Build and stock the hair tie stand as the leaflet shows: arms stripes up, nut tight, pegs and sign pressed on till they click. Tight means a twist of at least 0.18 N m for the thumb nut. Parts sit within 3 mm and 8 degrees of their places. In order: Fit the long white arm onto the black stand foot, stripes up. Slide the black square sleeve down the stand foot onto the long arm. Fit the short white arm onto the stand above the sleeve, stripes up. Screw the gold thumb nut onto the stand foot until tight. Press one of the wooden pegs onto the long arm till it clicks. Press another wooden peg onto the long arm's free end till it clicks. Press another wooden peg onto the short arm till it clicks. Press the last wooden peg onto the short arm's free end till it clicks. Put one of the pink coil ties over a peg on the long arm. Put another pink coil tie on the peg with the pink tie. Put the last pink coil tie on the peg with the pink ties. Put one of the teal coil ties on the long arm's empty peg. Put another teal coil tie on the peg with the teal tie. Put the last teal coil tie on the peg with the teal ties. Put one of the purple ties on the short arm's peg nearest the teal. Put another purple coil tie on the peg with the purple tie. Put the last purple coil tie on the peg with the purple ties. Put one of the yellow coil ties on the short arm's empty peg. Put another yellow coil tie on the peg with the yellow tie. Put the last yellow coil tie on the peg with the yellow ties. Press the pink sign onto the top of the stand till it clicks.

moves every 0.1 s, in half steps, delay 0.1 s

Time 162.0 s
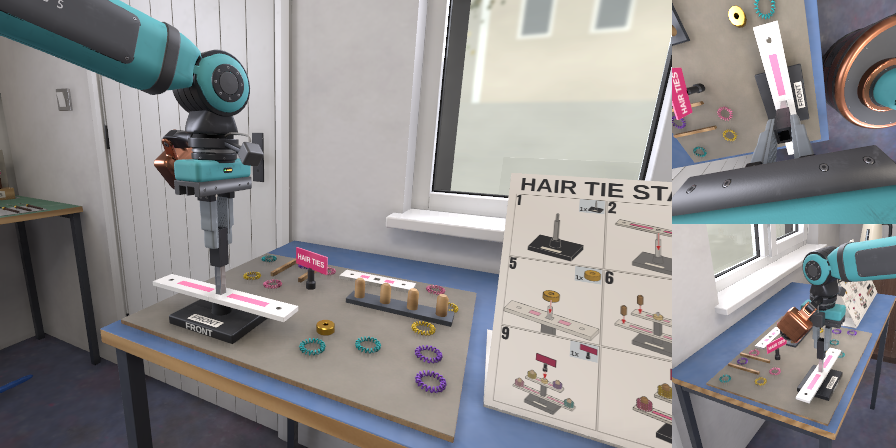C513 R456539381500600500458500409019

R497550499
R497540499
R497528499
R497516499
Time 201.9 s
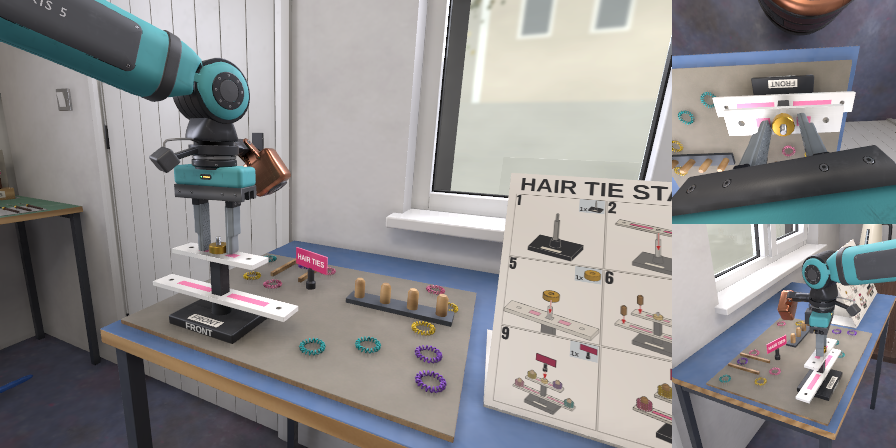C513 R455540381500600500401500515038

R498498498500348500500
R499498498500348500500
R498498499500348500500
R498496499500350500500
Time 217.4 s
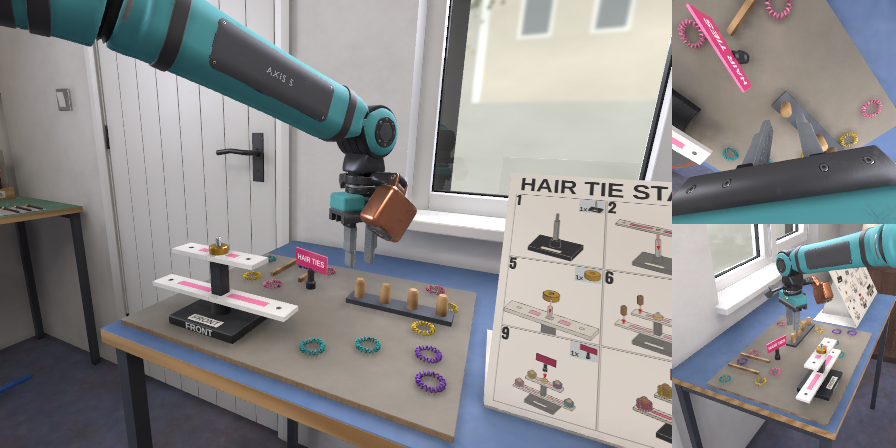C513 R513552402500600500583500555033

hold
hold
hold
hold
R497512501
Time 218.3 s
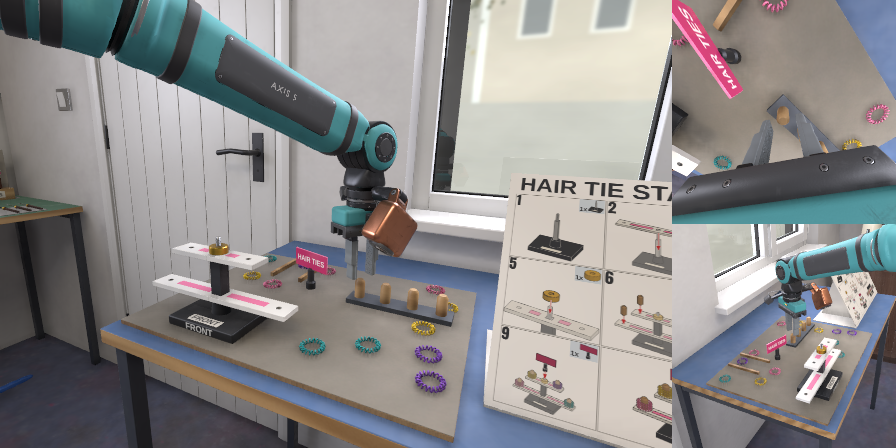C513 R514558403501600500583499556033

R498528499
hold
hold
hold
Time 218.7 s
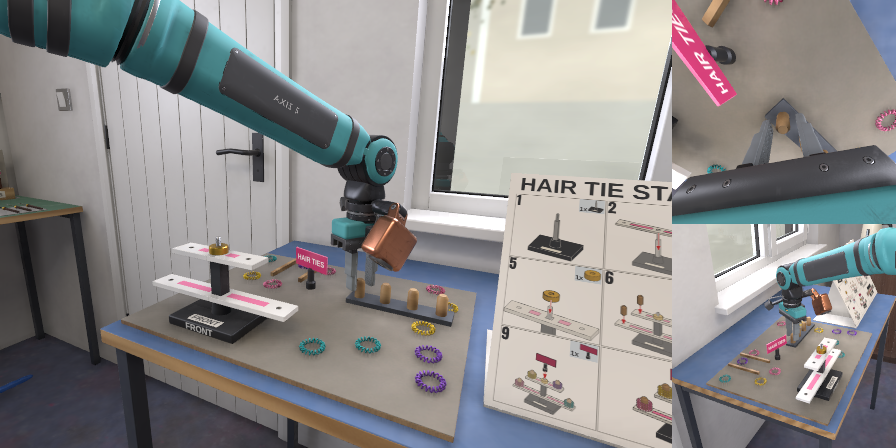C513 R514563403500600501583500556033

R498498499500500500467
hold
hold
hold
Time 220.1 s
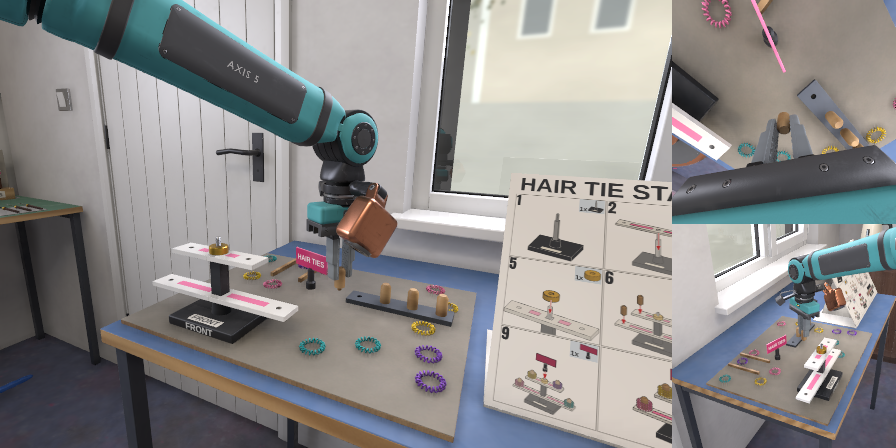C513 R502553390500600501582499557018

R405456406500494500500
R418464419
R432474433499496502500
R453492453
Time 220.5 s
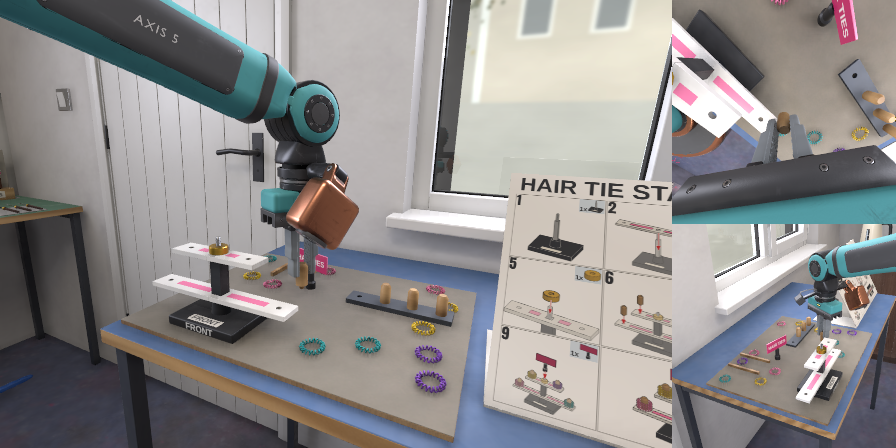C513 R487546375501600501580499560018

R470508470
R484522485
R492526494
R497520498
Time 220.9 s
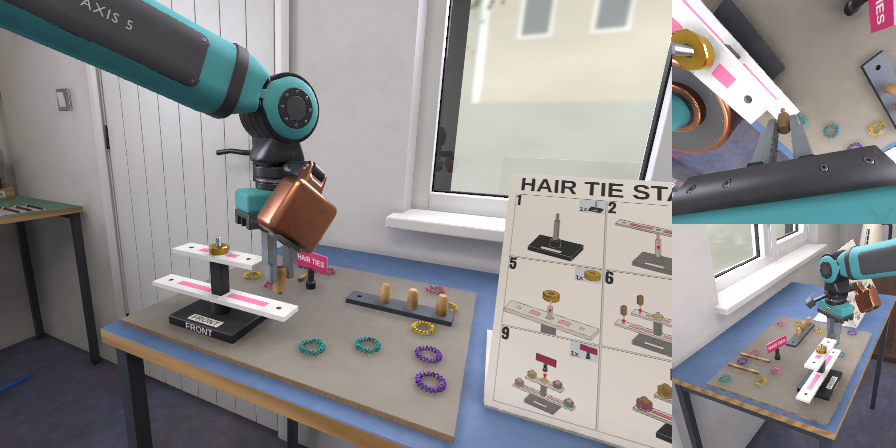C513 R481547369500600500580500560018

hold
hold
hold
hold
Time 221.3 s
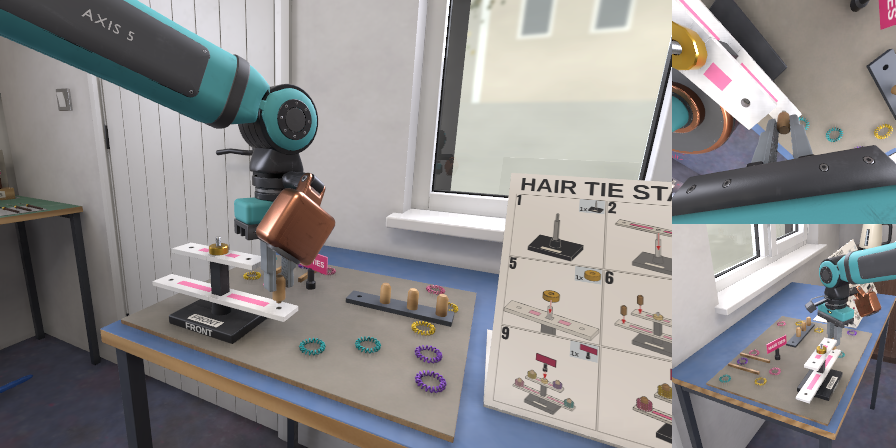C513 R481550369500600500580500560018

R497506500
R497512500
R497518500
R498516499
R498516499
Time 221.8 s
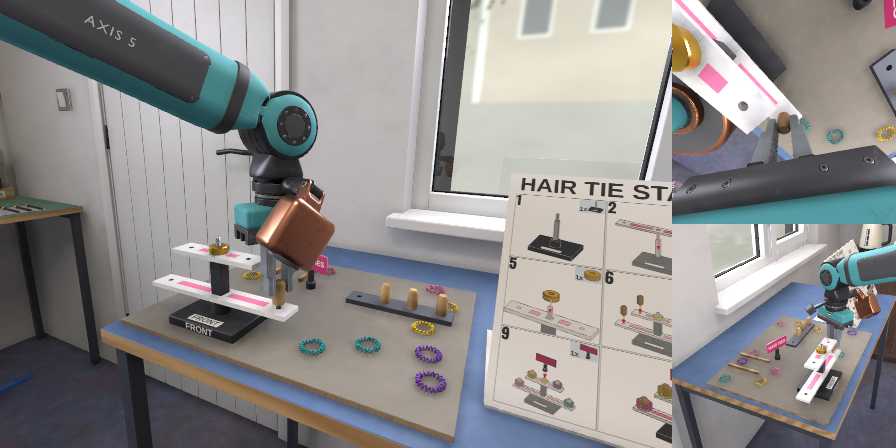C513 R481552369500600500580500560018

R498516499
R498520499
R498522499
R498520499
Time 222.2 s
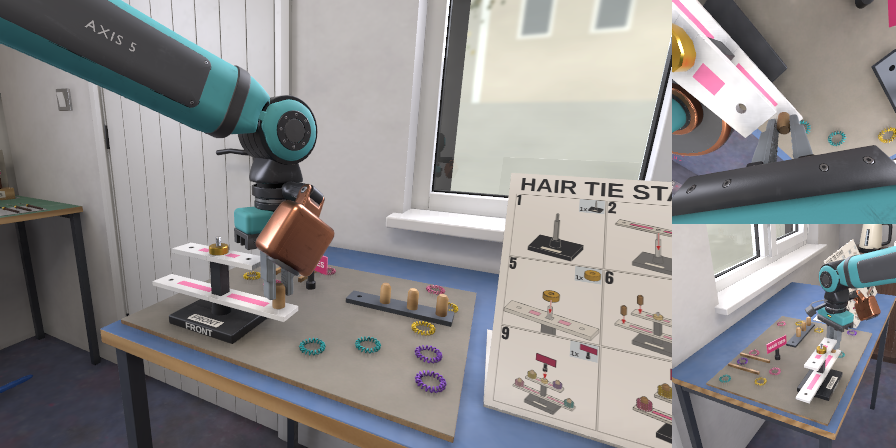C513 R481553369500600500580500560018

hold
R498508499
R498502499
R498498499
R498496499
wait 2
R498496499501500498510
R498496499501500498508
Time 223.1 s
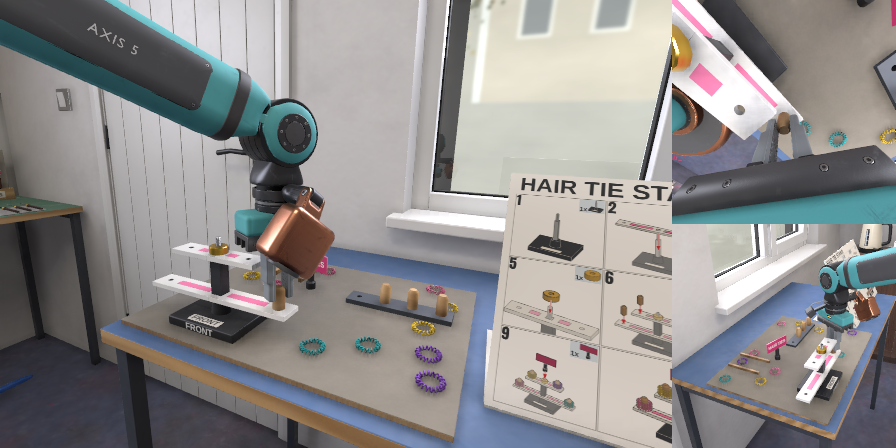C513 R481554369500600500580500560018

hold
hold
R498492499
R498470499
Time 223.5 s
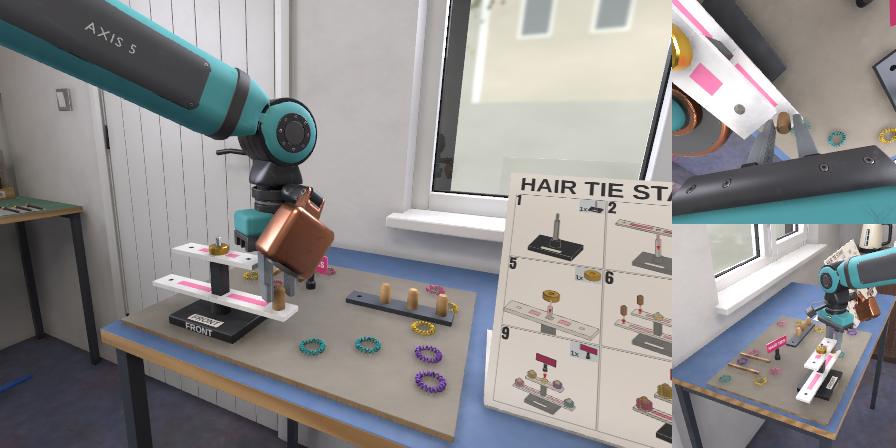C513 R481554369500600500580499560026

R500440500500498500507
R512408501500492500500
R528386506500484500500
R553384513500472500500
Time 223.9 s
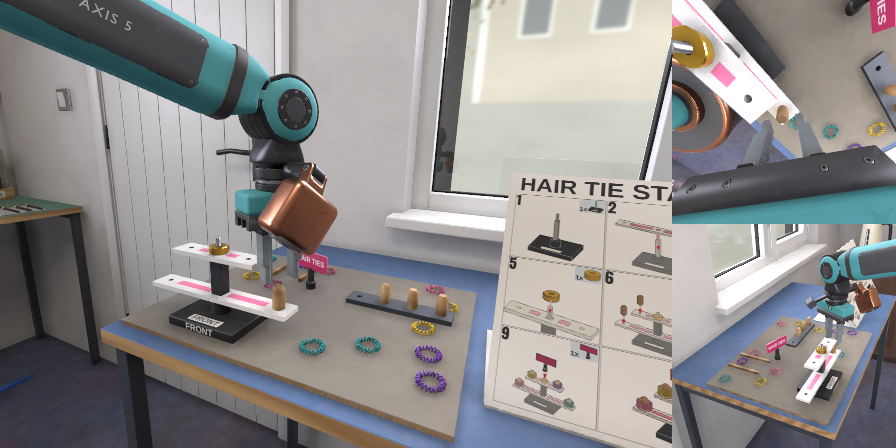C513 R482544369500600500578499562033

R575392519500462500500
R591410524500454500500
R599428524500450500500
R601444525500450500500
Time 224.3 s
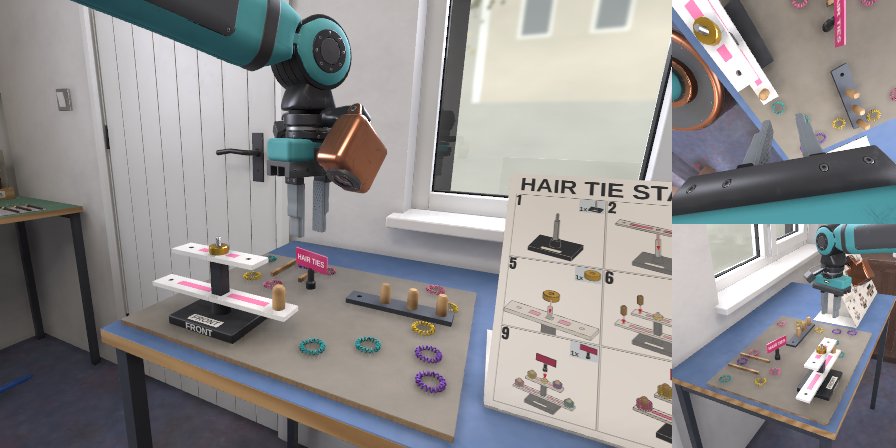C513 R493528373500600500565500576033

R601454525500448500500
R602462526499448498500
R600468525499448498500
R601474525499450498500
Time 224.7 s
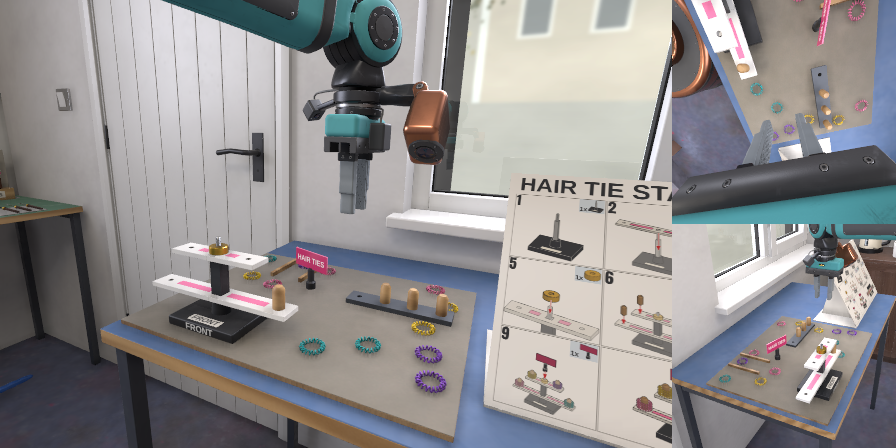C513 R509521377500600500541500591033

R600478525502450499500
R601482526502450499500
R599486527502450500500
R598490526500450498500
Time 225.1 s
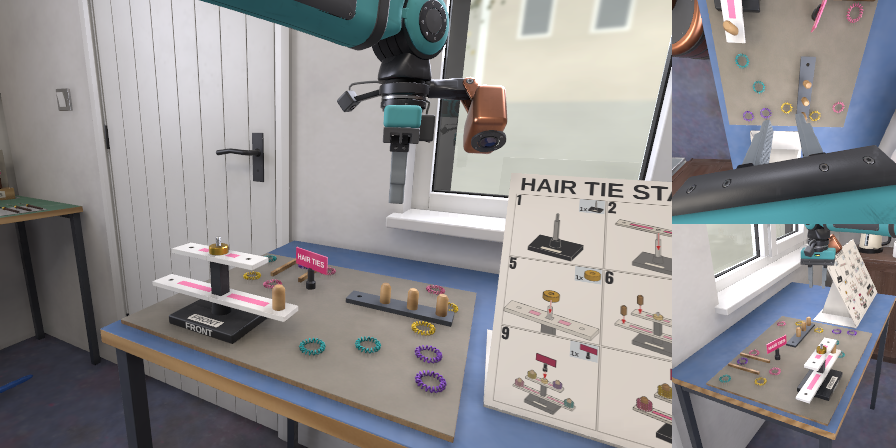C513 R526518381500600500514500599033

R595492523500452498500
R585494521500456498500
R573498518500462498500
R555502515500470500500
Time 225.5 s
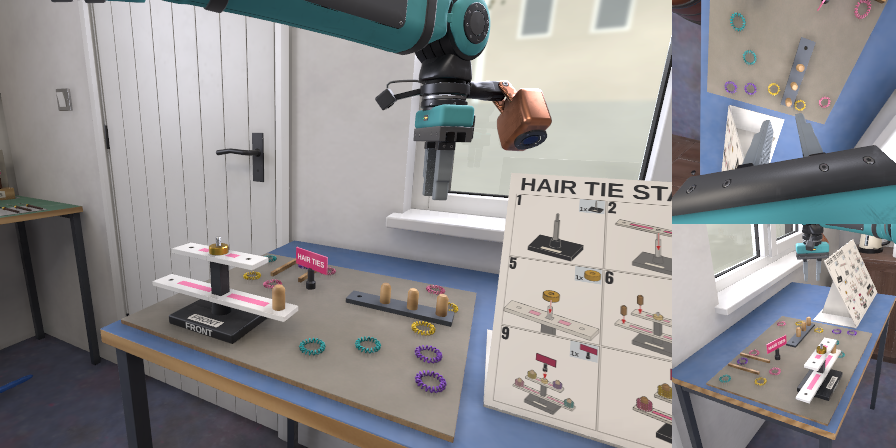C513 R540517385500600500488500599033

R539508510500480500500
R524530505500488500500
R510556502
R502584500
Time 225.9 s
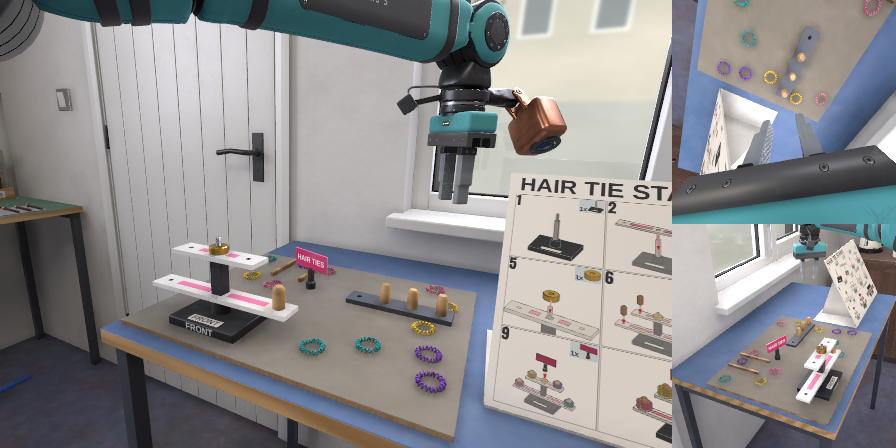C513 R547520387500600500477500597033

R498602500
R498614500
R498616500
R498610500
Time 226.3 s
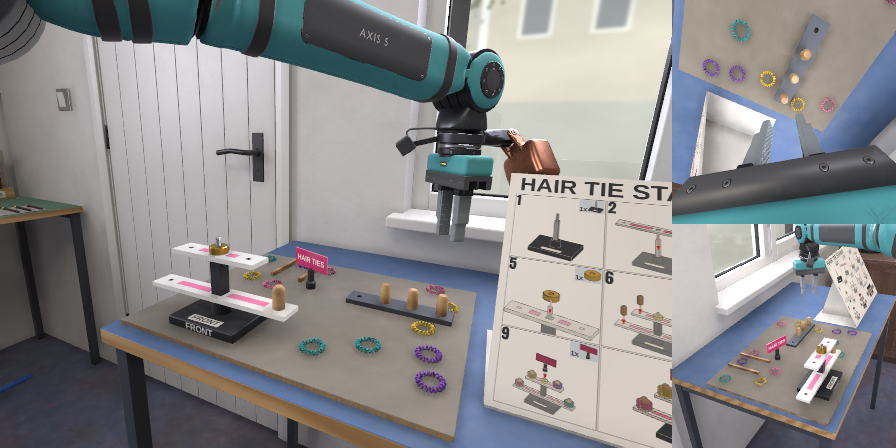C513 R547536387500600500476500597033

R498596500
R498576500
R499554498
R497530497
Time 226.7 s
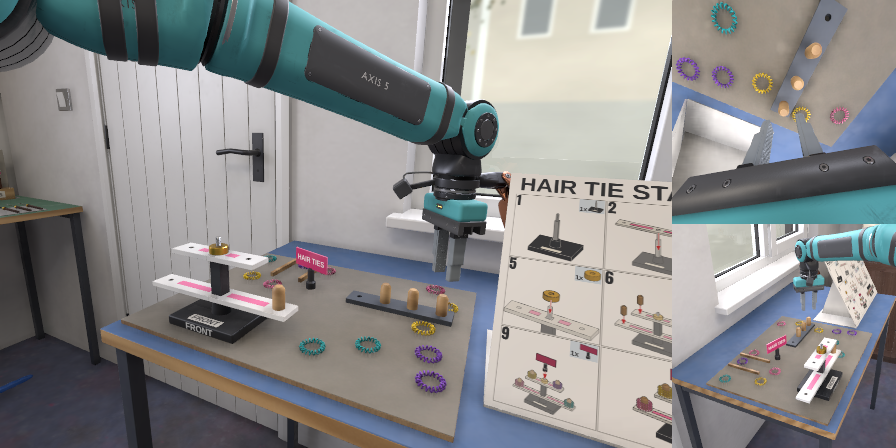C513 R548551387500600500476500597033

R497512497
hold
hold
R496508499
R494520499
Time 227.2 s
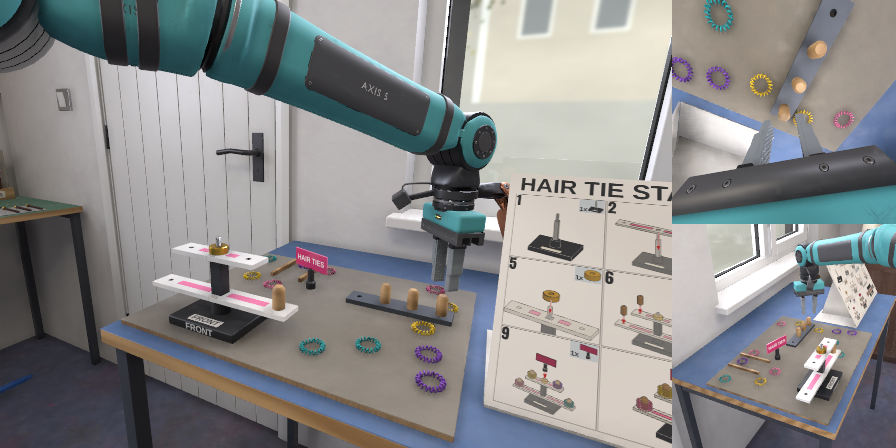C513 R547554387500600500476500597033

R494534499
R496540499
R496538499
R498530500
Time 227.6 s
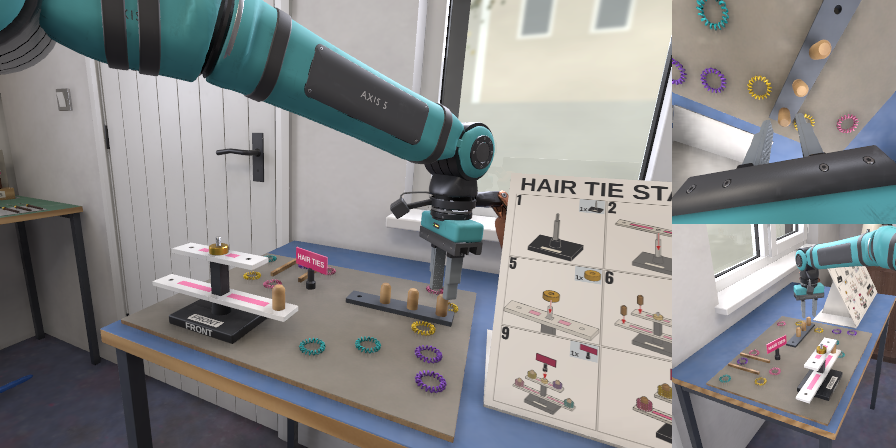C513 R547559387500600500476500597033

R498518500
hold
hold
hold
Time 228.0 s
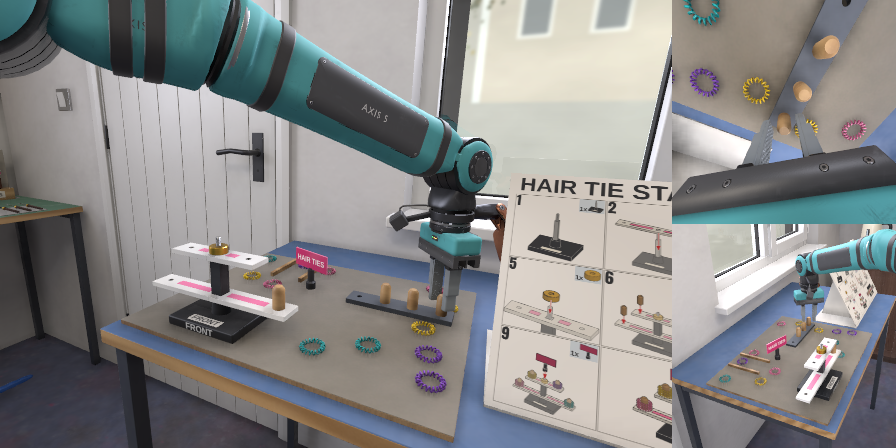C513 R547563387500600500476500597033

R498496500500500498467
hold
hold
hold
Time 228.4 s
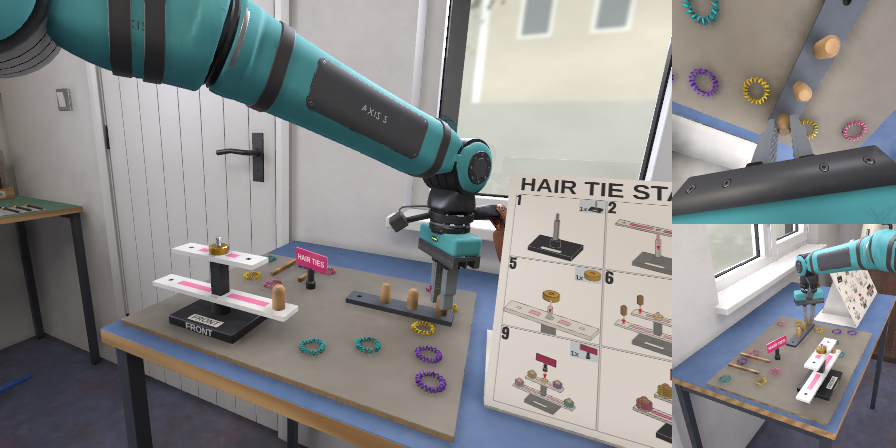C513 R547563387500600500476500597018

R496486499
R496468499
R488442499502494500500
R471416499502488500500
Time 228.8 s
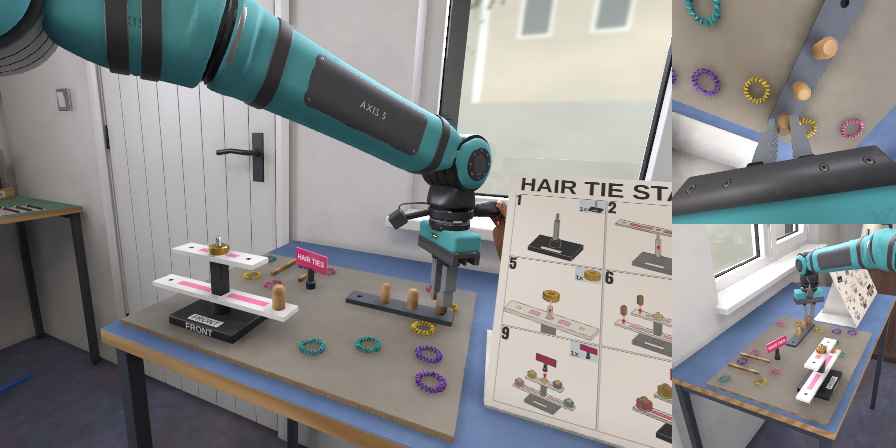C513 R547561387501600500476500597018

R449400500500476500500
R423396502500466500500
R405404505500458500500
R394418505499452502500
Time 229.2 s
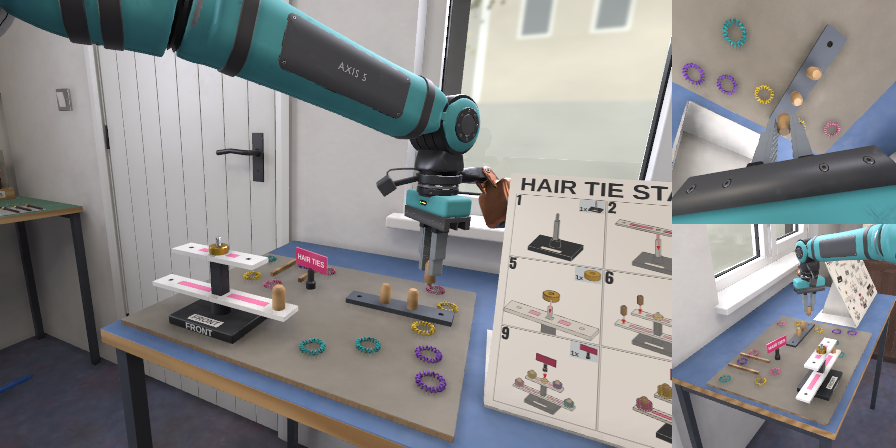C513 R539547387501600501463500593018

R392432504499450502500
R391442504499450502500
R389448503500450500500
R388454503500450500500
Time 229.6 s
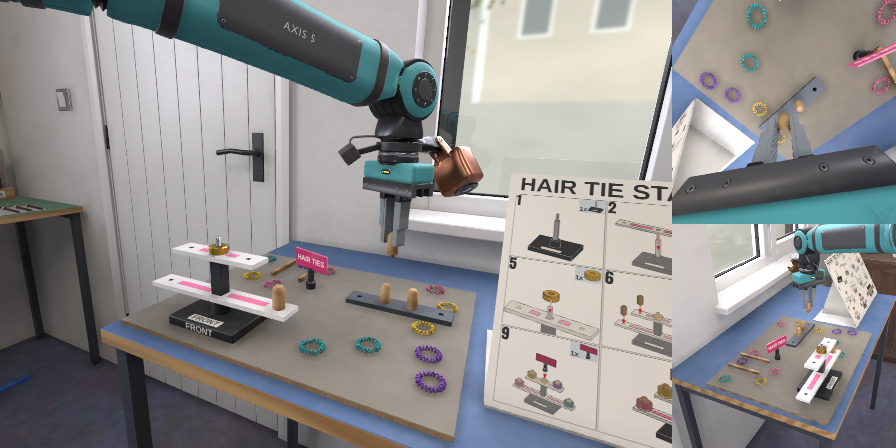C513 R522536388500600500440500580018

R388458505500450500500
R390462504500450500500
R389466505501450501500
R390470505501450502500
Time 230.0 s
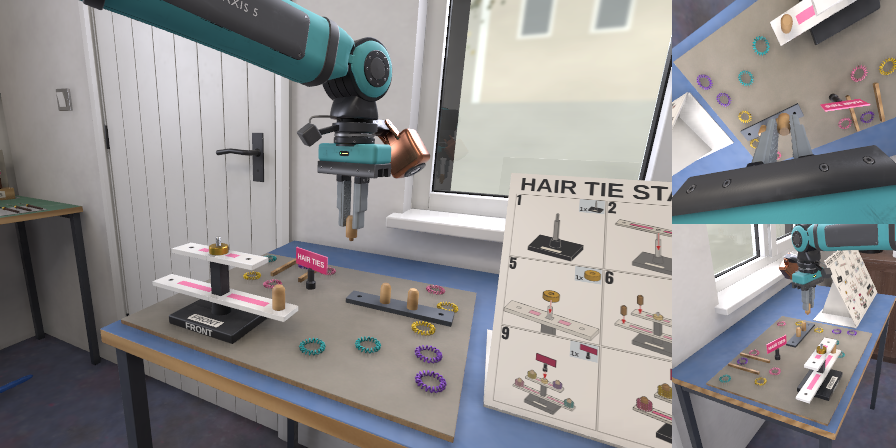C513 R505530389501600500420501561018

R390474504501450502500
R390476504500450500500
R389478504500450500500
R390482502500450500500
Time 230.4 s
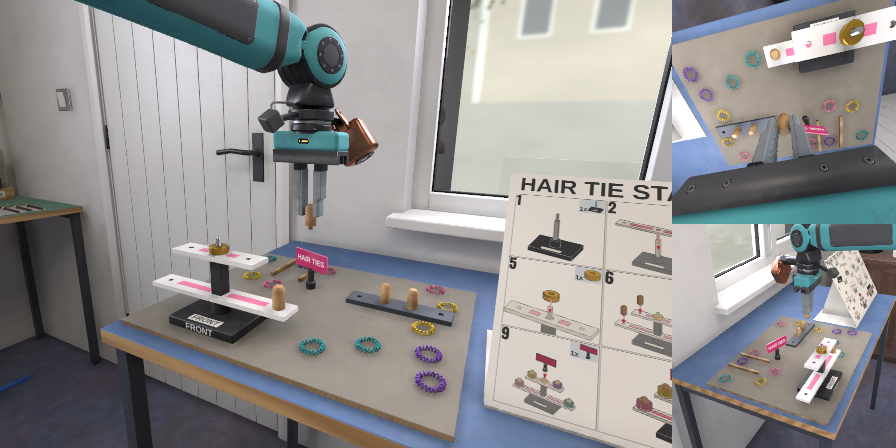C513 R488526390501600500407500536018

R391484503500450500500
R389488504501450502500
R391492506500450502500
R390496506500450502500
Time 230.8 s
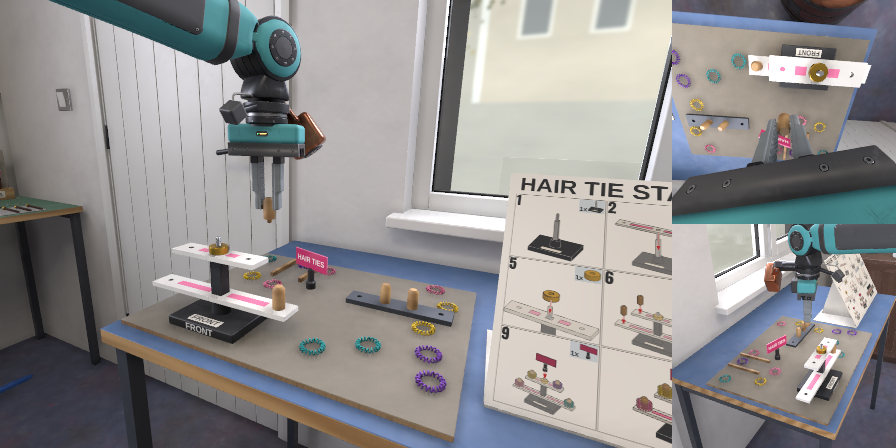C513 R471524390501600500400501509018

R390502505500450500500
R390504505500450500500
R389510503500450500500
R390518504500450502500
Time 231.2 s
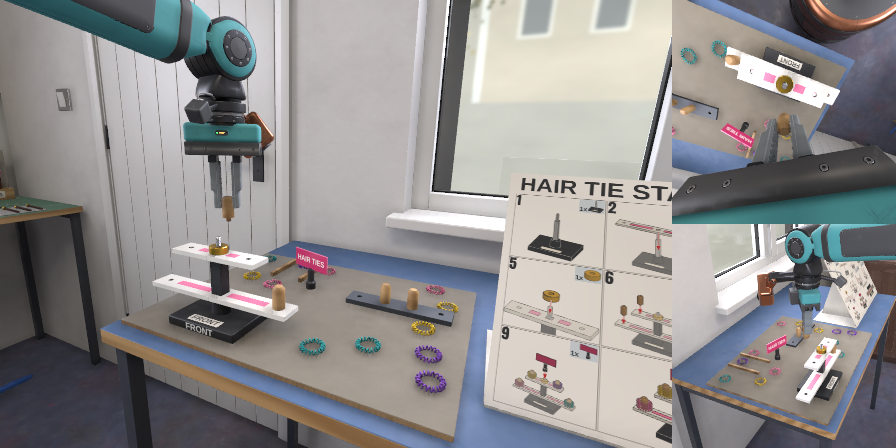C513 R454525391501600500402501482018

R392528505502452502500
R397542503501454502500
R409556502502458501500
R427572502500466500500
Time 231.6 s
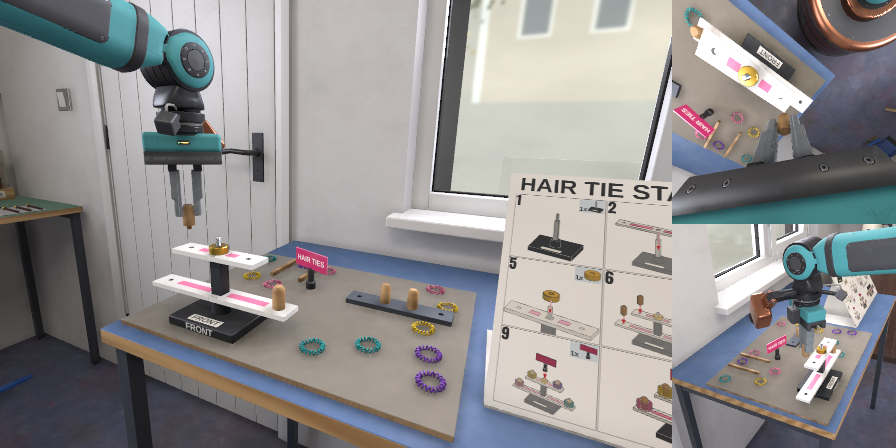C513 R438530392501600500410501457018

R450584501500478500500
R472588500
R488578500
R496560500502498501500
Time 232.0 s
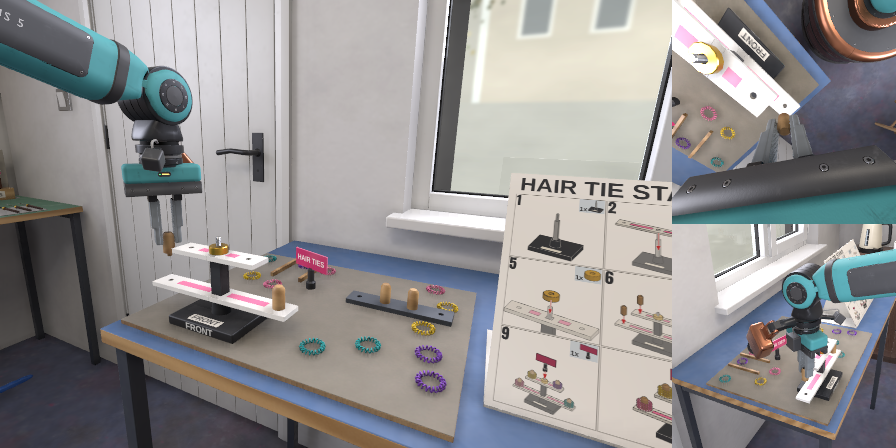C513 R430543393501600500416501446018

R498540499
hold
R499508497500500500500
hold
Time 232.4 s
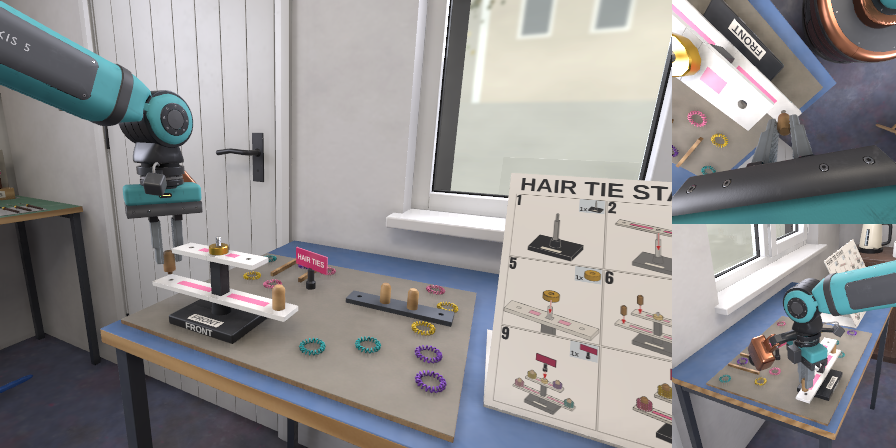C513 R430550393500600501416500445018

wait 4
R501498498
hold
hold
R501504498
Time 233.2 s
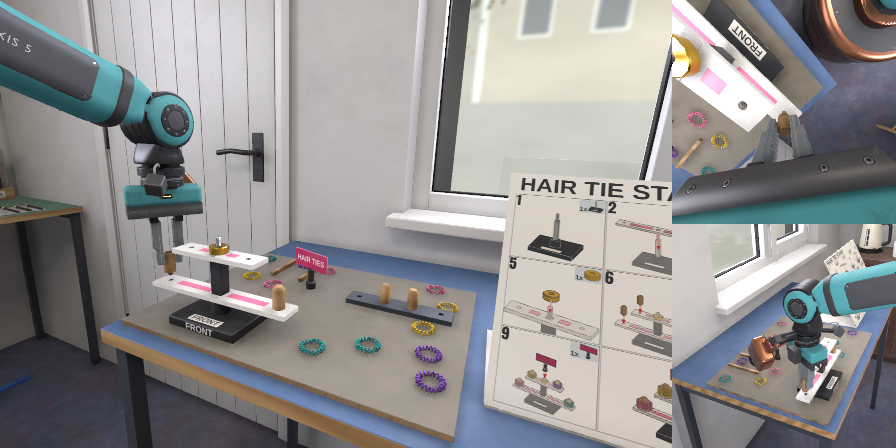C513 R430550393500600500416500445018

R501512496
R501516496
R501518496
R499516497
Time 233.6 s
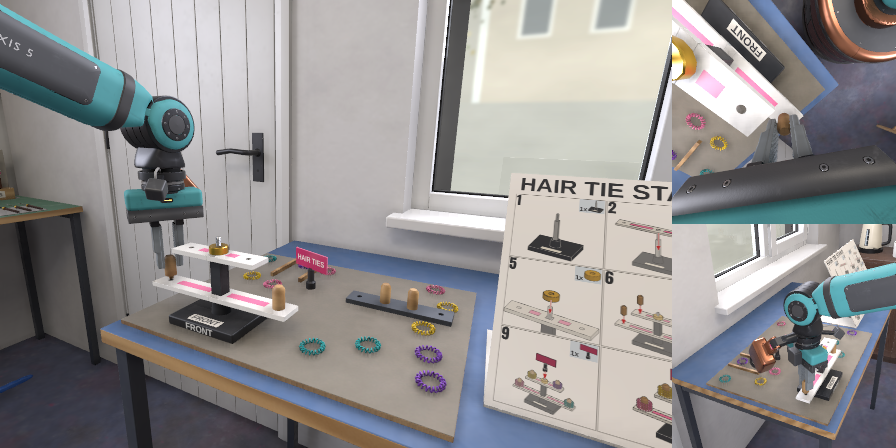C513 R430552392500600500416500445018

R501518498
R501518498
R501522498
hold
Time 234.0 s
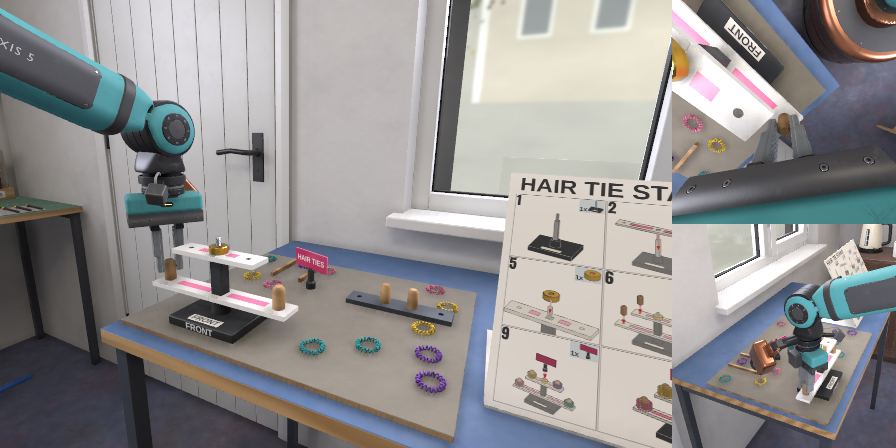C513 R430553392500600501416500445018

hold
R500508500
R500502500
R501498498
R501496498
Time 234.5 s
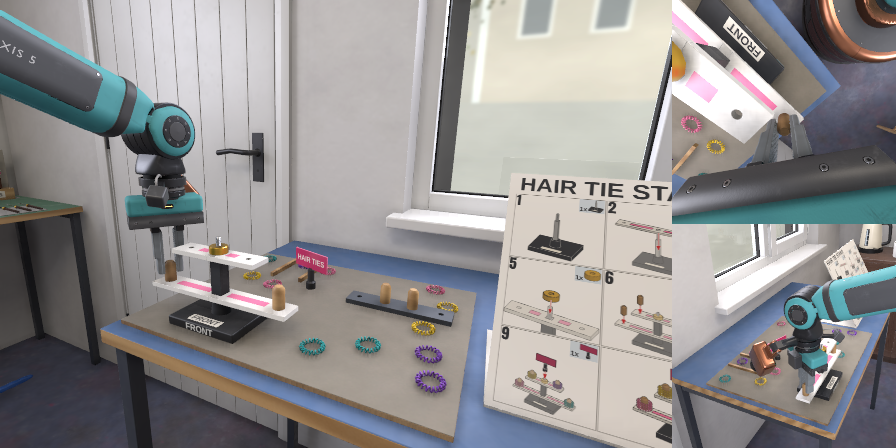C513 R430554392500600500416500445018

hold
hold
R501496498501500498510
R501496498501500498509
hold
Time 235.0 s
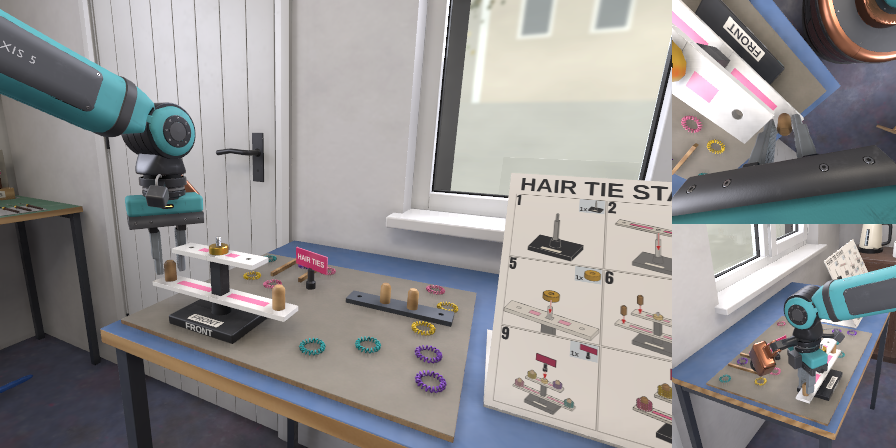C513 R430554392500600500416500445028

R498496499
R498492499
R498472499
R499446497
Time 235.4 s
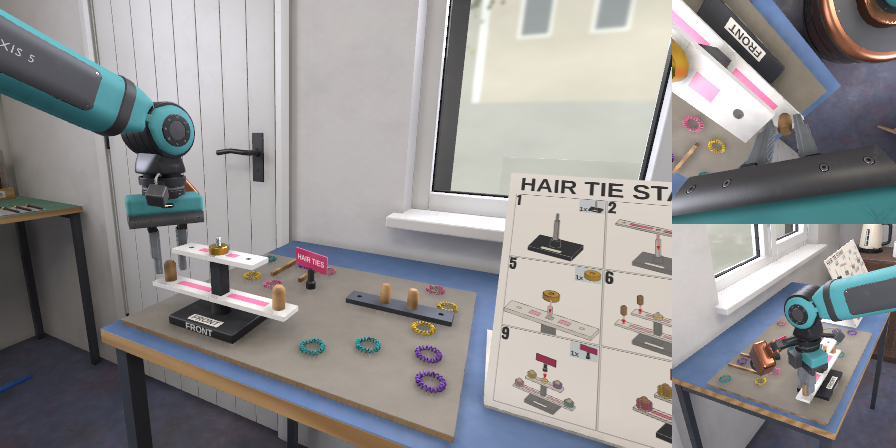C513 R430553392500600501416501445027

R504420498
R513406499500500500507
R533408500
R557420501
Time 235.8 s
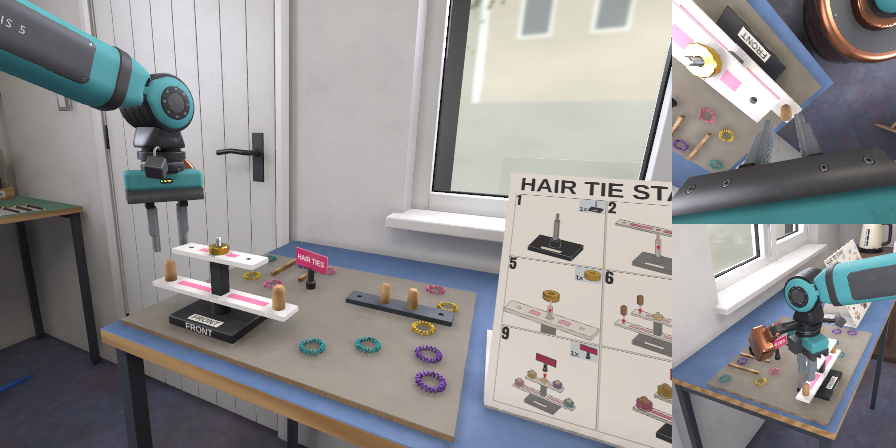C513 R431542392500600501416501445034

R587440502
R612458504
R630478505
R639492506
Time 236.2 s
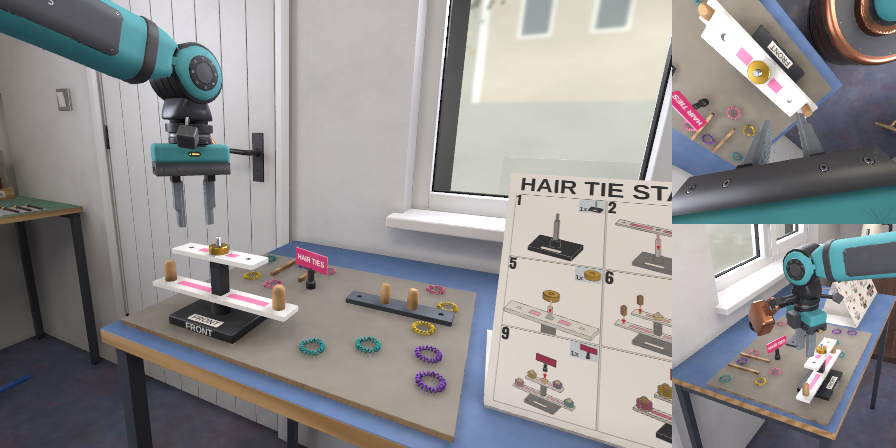C513 R445532393500600501416500445034

R642506506498498499500
R644516505
R643524504
R641528504
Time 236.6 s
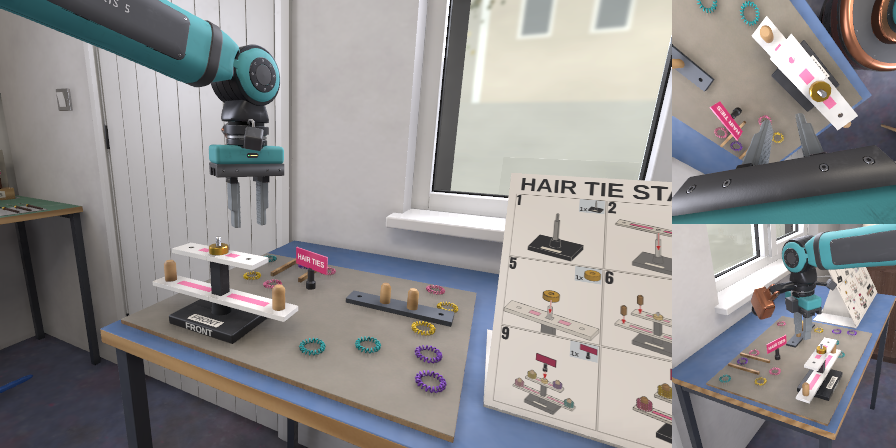C513 R467533394500600500417500445034

R640532506
R637536507
R637540507
R635542506
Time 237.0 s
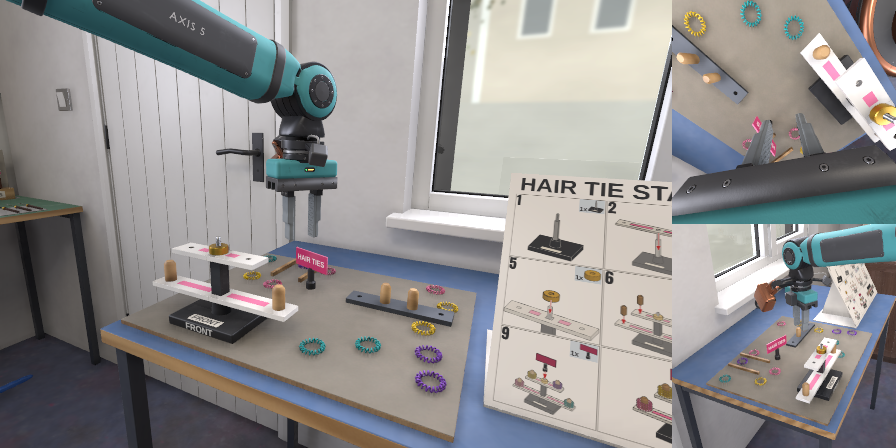C513 R489538395500600500417500445034

R633544506
R628546506
R617544505
R603540503
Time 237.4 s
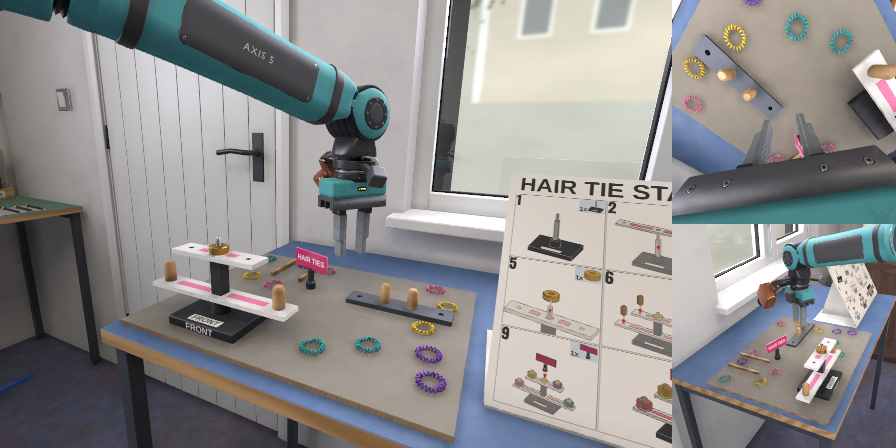C513 R510546396500600500417500445034

R580532503
R558526503
R535524502
R517522499
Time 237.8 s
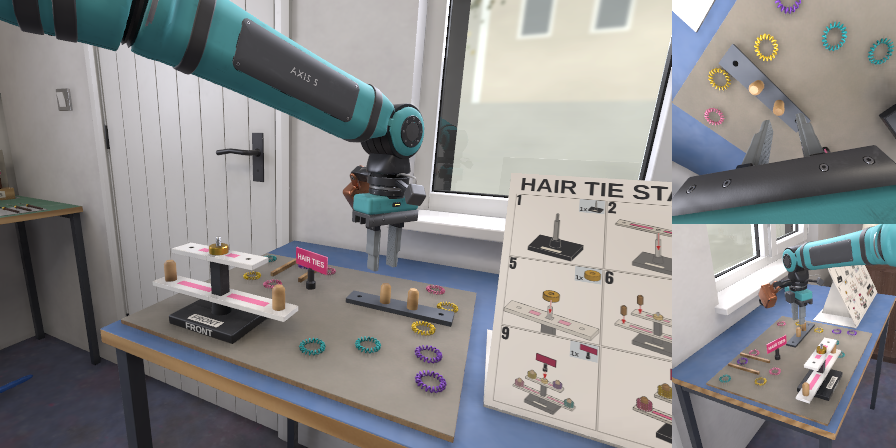C513 R523551397500600500417500445034

R506516499
hold
hold
hold
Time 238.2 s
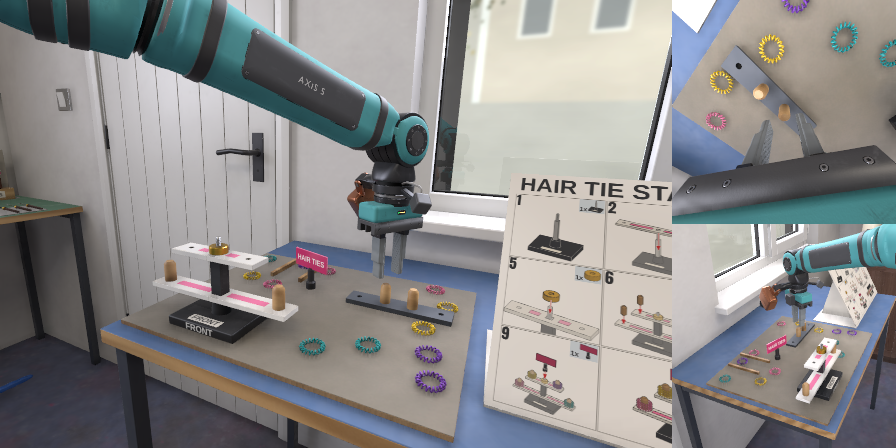C513 R525554397500600500417500445034

hold
hold
R497496501
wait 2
R497510501
R497524501
R497538501
R497542501
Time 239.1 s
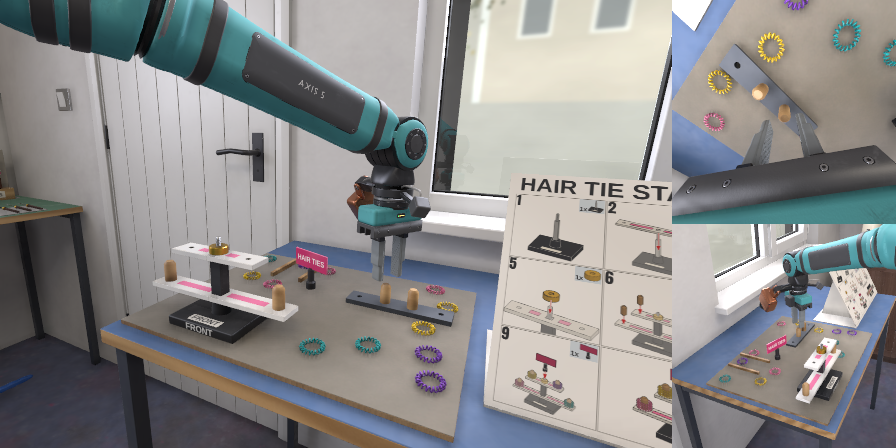C513 R525557397500600500417500445034

R498536499
R498526499
R498516499
hold
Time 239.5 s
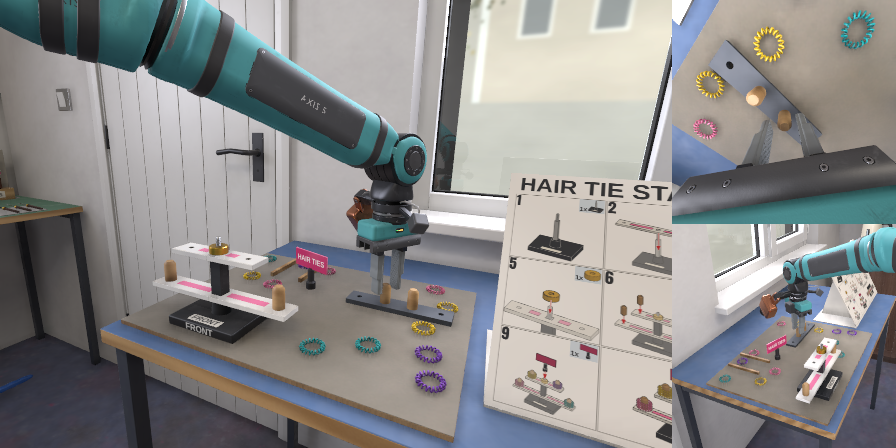C513 R525562397500600500417500445034

hold
hold
R497496498500498500467
hold
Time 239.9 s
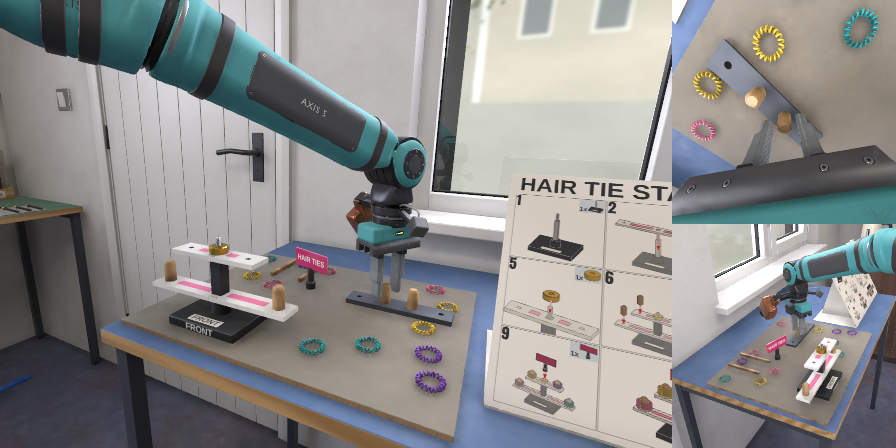C513 R525563397500600500417500445034

hold
hold
R497488501
R497470501
R491444499
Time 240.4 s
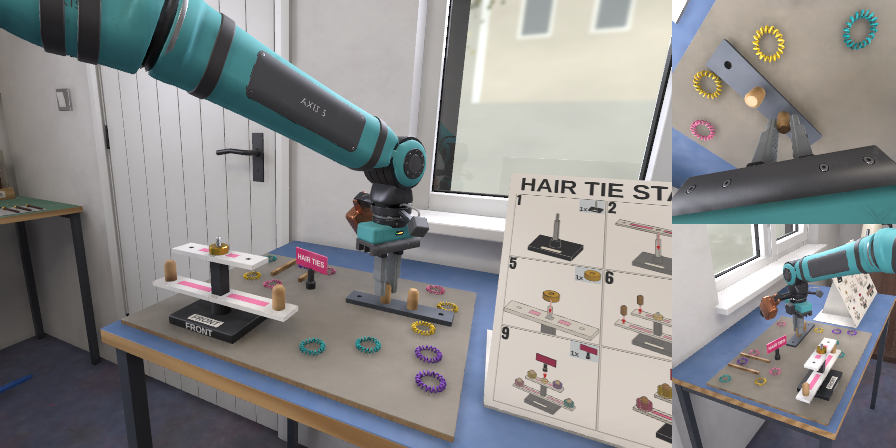C513 R525563397500600500417500444018

R478416497
R456400494
R429392491
R405402486
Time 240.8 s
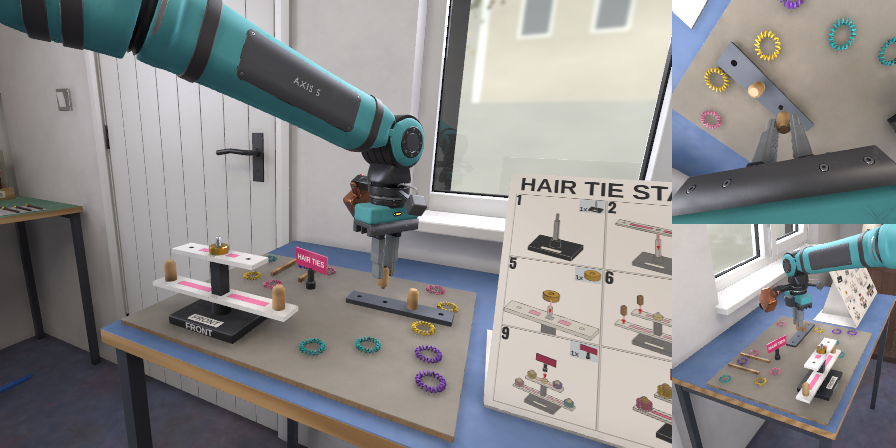C513 R522553397500600500417500444018

R386414483
R374428482
R367438482
R363448481
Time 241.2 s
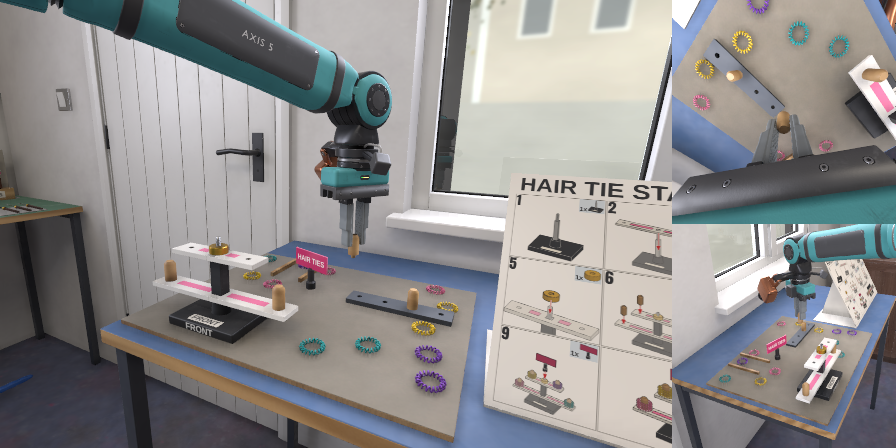C513 R506539395501600500417501444018

R360456482502498501500
R358464481
R355470481
R356474481499498502500
